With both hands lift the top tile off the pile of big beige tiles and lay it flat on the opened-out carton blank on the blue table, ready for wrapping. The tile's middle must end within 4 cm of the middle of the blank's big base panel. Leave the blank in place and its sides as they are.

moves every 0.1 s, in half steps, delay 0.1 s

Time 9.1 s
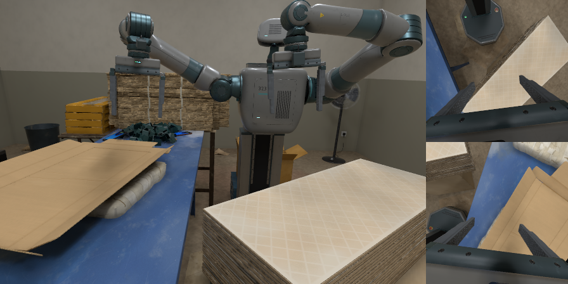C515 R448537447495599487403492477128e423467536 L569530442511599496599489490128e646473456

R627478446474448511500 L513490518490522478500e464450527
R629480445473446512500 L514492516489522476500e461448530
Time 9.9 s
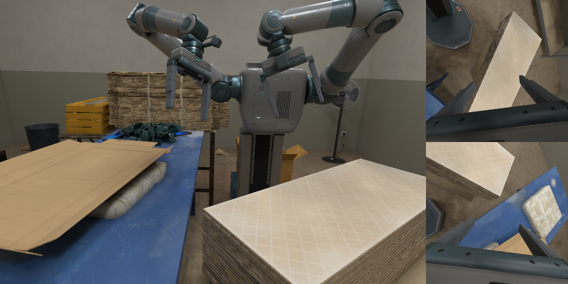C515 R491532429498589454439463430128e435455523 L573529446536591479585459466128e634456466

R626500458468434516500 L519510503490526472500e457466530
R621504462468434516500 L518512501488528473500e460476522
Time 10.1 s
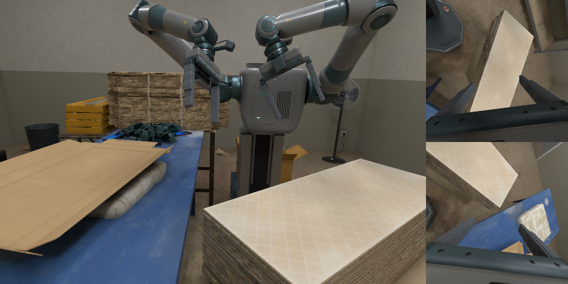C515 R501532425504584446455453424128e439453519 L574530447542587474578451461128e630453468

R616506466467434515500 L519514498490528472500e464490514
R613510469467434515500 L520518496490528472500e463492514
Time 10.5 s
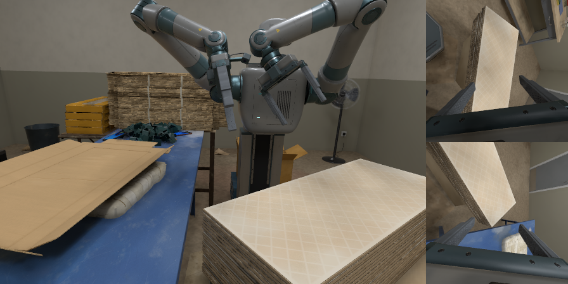C515 R520533420518575436490437423128e443453510 L577533446550577461562437453128e623449472

R597524483468432516500 L524526489488526473500
R593528487468432516500 L523530488490528472500
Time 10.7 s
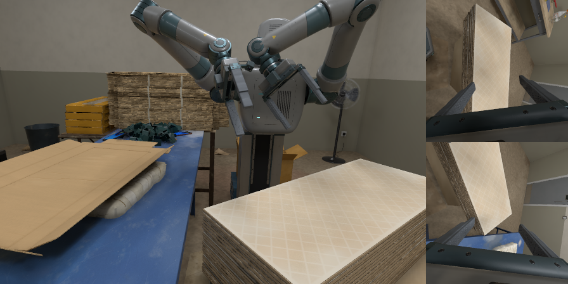C515 R529535418527570434507430429128e445454505 L579535445553572455552430451128e619447475

R587534490473442512500 L523534483491524475500
R579538491480458509500 L523540483494518481500
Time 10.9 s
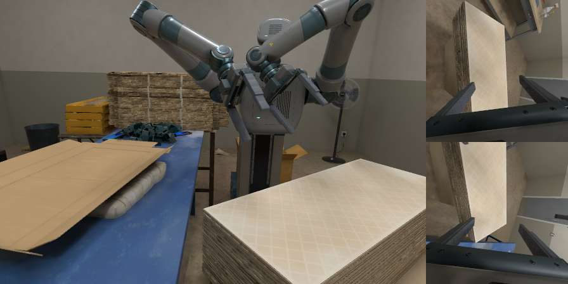C515 R537538417537565434524425439128e445457501 L581537444555566449542425449128e616447475

R566536495486476504500 L522538486
R549530498 L517532490
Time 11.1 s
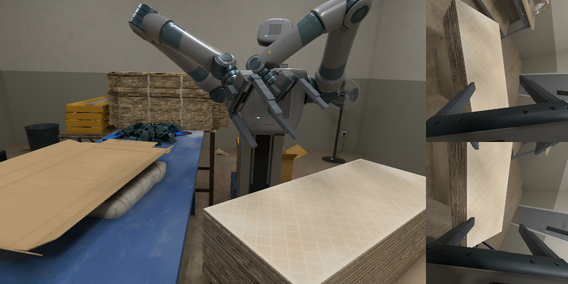C515 R543541416543563435533422446128e446461496 L582541442556562445535422449128e614449475

R531518501e504532465 L513520494
Re500520480
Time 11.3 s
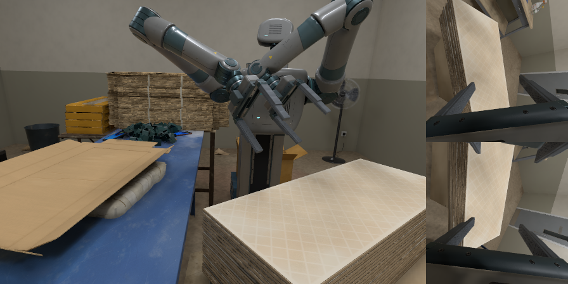C515 R547544416545562435534421449128e447464491 L584544441556561444534421449128e613450473

R506502504
hold
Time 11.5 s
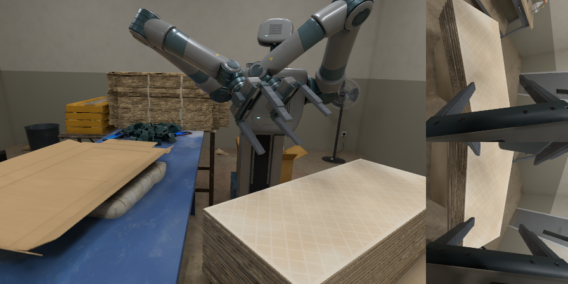C515 R548545416545561435534421449128e447466489 L584544441556561444534421449128e613451473

hold
hold
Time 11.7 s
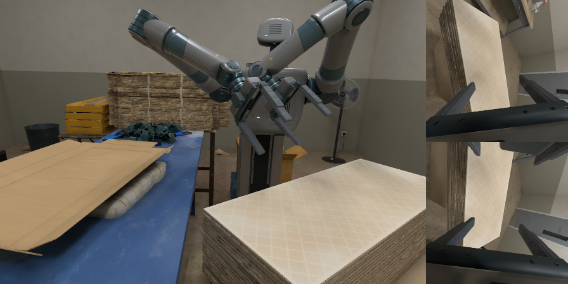C515 R548545416545561435534421449128e447467489 L584544441556561444534421449128e613451472

R503498501
hold
L503498503
R503496503 L504498505
hold
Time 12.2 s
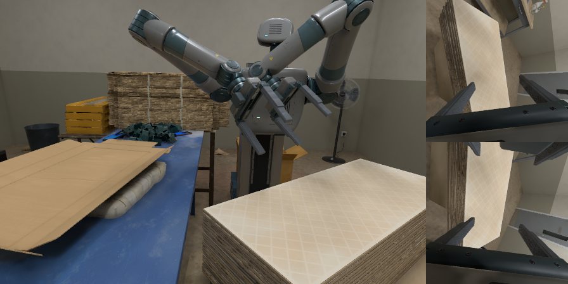C515 R548545416545561435534421449128e447467489 L584544441556561444534421449128e613451472

hold
hold
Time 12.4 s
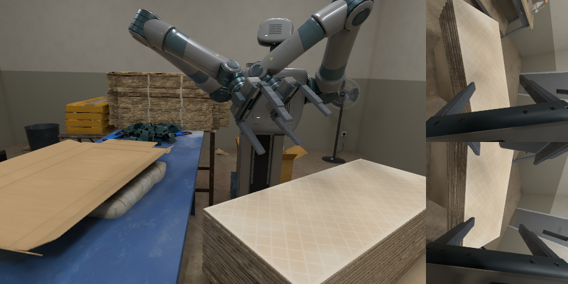C515 R548544416545561435534421449128e447467489 L584544441556561444534421449128e614451472

hold
R502502504 L503502501
R503510503e502512499 L503510501e498512501
R503524503e502524499 L503524503e498526501
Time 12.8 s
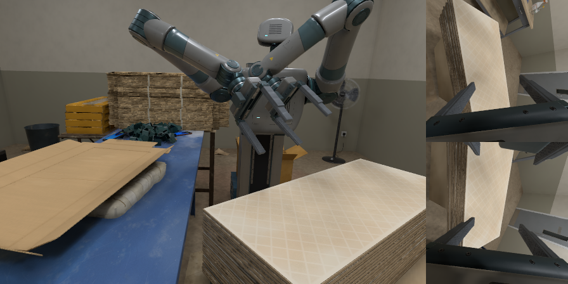C515 R548544416545561435534421449128e447467489 L584544441556561444534421449128e614451472

R503538501e502540499 L502538504e498542501
R501550502e501552497 L502550504e497554497
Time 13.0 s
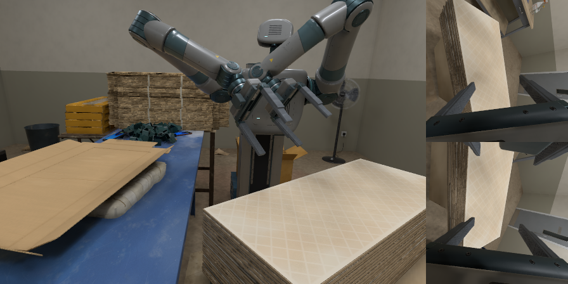C515 R548546416545561435534421449128e447468489 L584546441556561444534421449128e613452473

R501562502e499564492 L501562502e495562493
R501562502e499562494 L503562501e496562495
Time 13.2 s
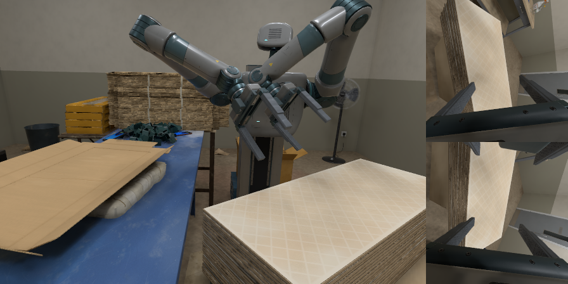C515 R548550416545561435534421449128e447472489 L584550441556561444534421449128e613456473

R503558501e500560496 L503558501e498560496
R503554503e501558497 L503556503e499558498
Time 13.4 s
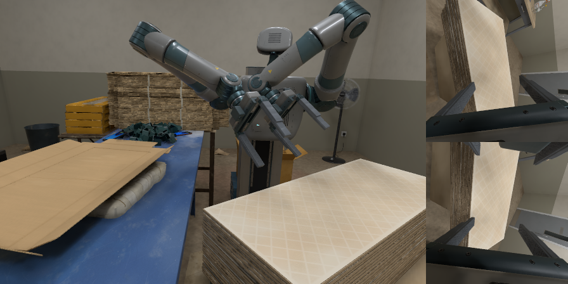C515 R548556416545561435534421449128e447478488 L584556441556561444534421449128e613462472

R503554503e501558497 L503554503e499558498
R502552504e500554500 L503552503e501556497
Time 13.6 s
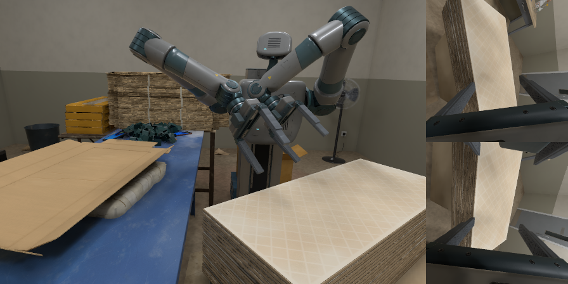C515 R548561416545561435534421449128e447482488 L584561441556561444534421449128e613466472

R501550502e500554500 L501550502e501556497
R501550502e500554500 L501550502e501556497
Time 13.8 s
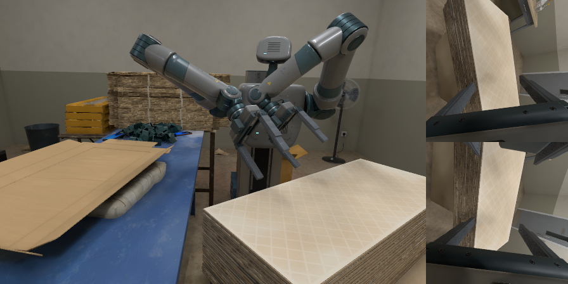C515 R548566416545561435534421449128e447487488 L585565441556561444534421449128e613471472

R503552501e501556497 L501552502e499556498
R503552501e501554497 L503552501e499556498
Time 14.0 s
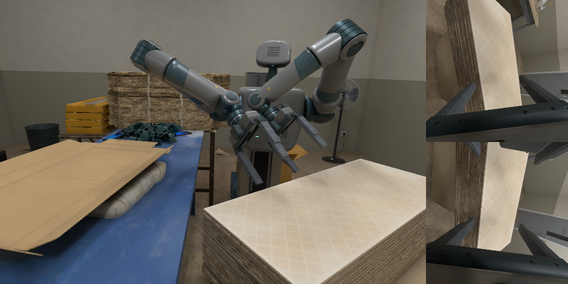C515 R548570416545561435534421449128e447491488 L584570441556561444534421449128e613475472

R503550501e502552499 L503550501e501554497
R503548503e502552499 L503550501e501554497
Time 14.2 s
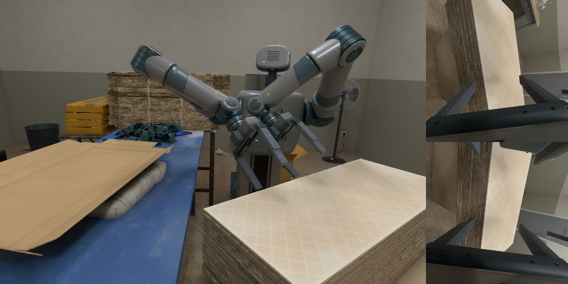C515 R548575416545561435534421449128e447496488 L584574441556561444534421449128e613480472

R502550504e500554500 L502550504e501556497
R502550504e500554500 L502552504e499556498
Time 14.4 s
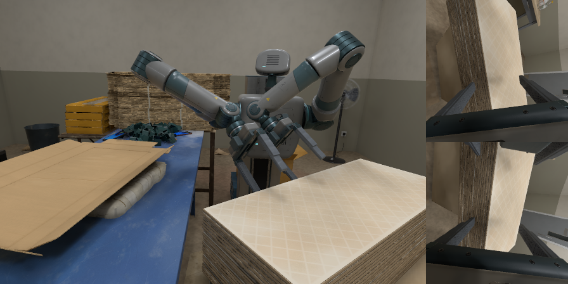C515 R548579416545561435534421449128e447500488 L584579441556561444534421449128e613484472

R501548502e500552500 L502548504e502554499
R503540501e502546504 L503542501e503550503
